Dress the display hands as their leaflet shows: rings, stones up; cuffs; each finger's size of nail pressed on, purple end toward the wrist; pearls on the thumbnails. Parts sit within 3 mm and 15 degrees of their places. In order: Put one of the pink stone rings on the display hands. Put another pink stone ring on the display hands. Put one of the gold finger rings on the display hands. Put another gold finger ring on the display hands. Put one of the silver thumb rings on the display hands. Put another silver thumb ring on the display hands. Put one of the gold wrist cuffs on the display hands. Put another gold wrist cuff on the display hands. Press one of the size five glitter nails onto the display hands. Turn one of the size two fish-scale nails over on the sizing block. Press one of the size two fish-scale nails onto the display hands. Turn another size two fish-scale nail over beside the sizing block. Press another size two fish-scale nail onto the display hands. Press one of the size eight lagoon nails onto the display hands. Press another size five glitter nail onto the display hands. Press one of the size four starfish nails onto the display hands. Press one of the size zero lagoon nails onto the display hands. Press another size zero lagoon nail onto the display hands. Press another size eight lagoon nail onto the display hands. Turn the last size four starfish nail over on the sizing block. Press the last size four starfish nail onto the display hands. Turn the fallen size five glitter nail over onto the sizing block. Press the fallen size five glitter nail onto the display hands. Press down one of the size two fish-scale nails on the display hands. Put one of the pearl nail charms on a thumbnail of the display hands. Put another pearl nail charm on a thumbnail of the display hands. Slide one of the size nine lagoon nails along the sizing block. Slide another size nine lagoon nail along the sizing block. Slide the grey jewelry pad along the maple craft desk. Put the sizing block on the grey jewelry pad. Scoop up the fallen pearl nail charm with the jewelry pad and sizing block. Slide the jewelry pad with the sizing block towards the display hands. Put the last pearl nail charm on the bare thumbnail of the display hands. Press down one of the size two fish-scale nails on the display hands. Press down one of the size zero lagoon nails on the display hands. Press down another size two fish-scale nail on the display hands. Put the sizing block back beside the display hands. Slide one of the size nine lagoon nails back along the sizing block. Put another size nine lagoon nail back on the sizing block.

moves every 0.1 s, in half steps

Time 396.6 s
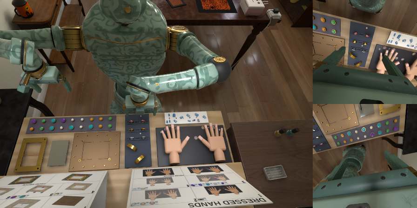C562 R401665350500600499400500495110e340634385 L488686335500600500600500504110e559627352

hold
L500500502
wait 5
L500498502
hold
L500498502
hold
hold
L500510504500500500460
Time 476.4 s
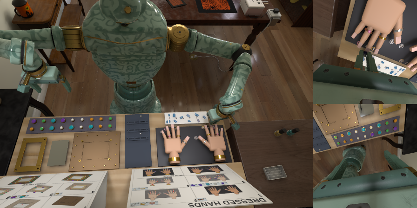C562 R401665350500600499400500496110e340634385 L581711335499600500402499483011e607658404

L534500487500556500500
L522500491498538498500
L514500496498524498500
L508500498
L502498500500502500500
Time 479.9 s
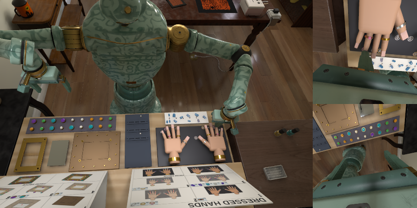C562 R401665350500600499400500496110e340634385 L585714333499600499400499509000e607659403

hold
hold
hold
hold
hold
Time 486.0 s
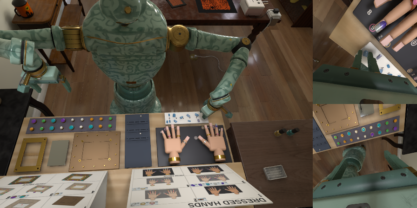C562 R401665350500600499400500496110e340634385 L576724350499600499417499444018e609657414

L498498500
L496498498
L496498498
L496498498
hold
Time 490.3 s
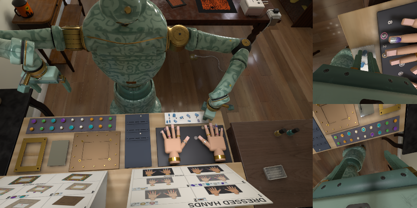C562 R401665350500600499400500496110e340634385 L575724349501600498462499407018e609657413

L500488502483502454500
L500494500476502447500
L500496500474502443500e491522454
L500496502476502441500
L500494500476502443500
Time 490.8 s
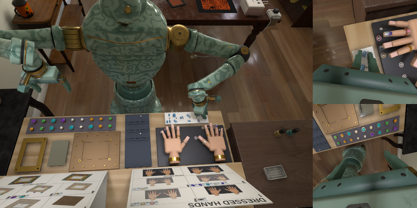C562 R401665350500600499400500496110e340634385 L575722350548585479460500408018e607662403

L500496502476502447500
L498498500479502453500e470522425
L496502498485502462500e465482411
L498500498489502472500e461448405
L504496502493500482500
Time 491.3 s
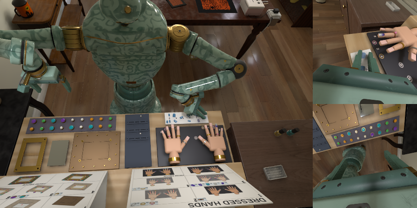C562 R401665350500600499400499496110e340634385 L574722349575556465458499409018e599662382

L506496502498498492500
hold
hold
hold
hold
hold
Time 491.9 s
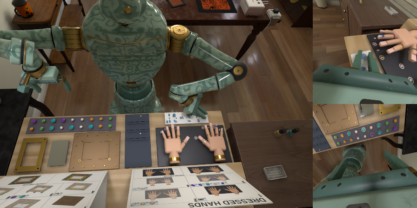C562 R401665350500600499400500496110e340634385 L575721350577553465459500409018e597660379

L502502500e500496500
L502504500500502500500e500498500
L500508502500504502500e502502504
L500510502502504502500
L500508500502504502500
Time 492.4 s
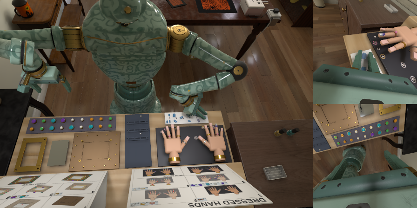C562 R401665350500600499400500496110e340634385 L575723349576554464457500410018e597660380

L500506500
hold
hold
L500500502500500500494
hold
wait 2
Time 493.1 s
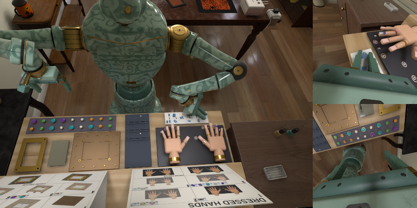C562 R401665350500600499400500496110e340634385 L575724349575555463456500410018e598661381

hold
hold
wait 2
L500490500
L500482500500498504500
L500482502505492522500
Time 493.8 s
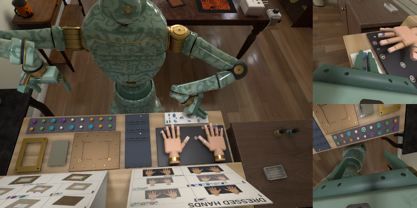C562 R401665350500600499400500496110e340634385 L575722349575556464457500410013e598660382

L500486502511484540500
L500492502513480552500
L498494500516478560500
L498496500516478562500
L498496500514478564500
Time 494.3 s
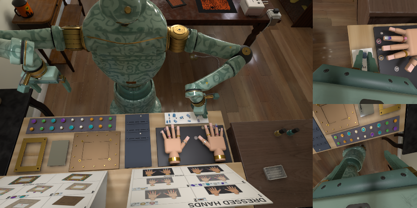C562 R401665350500600499400500496110e340634385 L575720350544588484475495403013e607656402

L498498500512478564500
L496500502510478564500
L496502502506480566500
L498504502504480566500
L500506504502480566500
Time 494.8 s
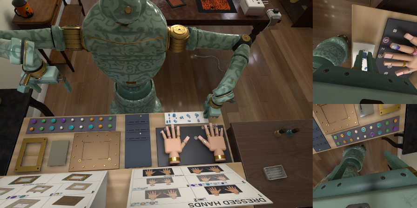C562 R401665350500600499400500496110e340634385 L574720349486599495498494400013e609655418

L498506504500480566500
L498506502496480566500
L498506502494480564500
L498508504496480560500
Re498500500 L500508502496482554500e500512504
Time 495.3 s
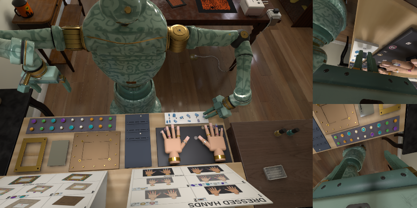C562 R401665350500600499400500496110e340634385 L574721349434574484520496402013e609656426

Re498500500 L502504502497488536500e498522506
L500500502497494518500e496528508
Re500502496 L498500502498496510500e496532512
L496502500500498508500e496530506
Re500494504 Le496518504
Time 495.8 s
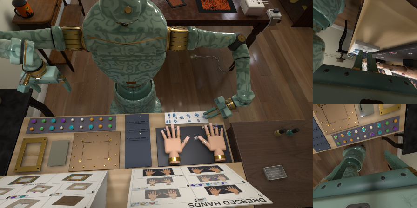C562 R401665350500600499400500495110e341635385 L574722349422558478527499404013e608663428

L500502502500500502500
hold
hold
hold
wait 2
L498500500
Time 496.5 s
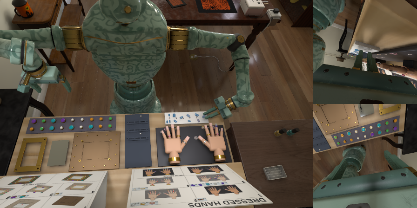C562 R401665350500600499400500496110e340634385 L574722349421558478527499404013e608664428

L498504500
L500506502
L500504502
hold
L500500500500500500506
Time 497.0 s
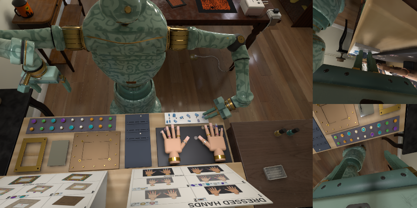C562 R401665350500600499400500496110e340634385 L574723349421558478527499404013e608663428

hold
hold
hold
hold
hold
L500492500
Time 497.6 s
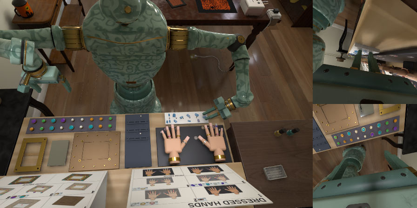C562 R401665350500600499400500496110e340634385 L574723349421558478527499404019e608663428

L500484502500500496500
L498486502505502480500e500492512
L498490502511502462500e504476504
L500494500515500450500e504474496
L500496500516500442500
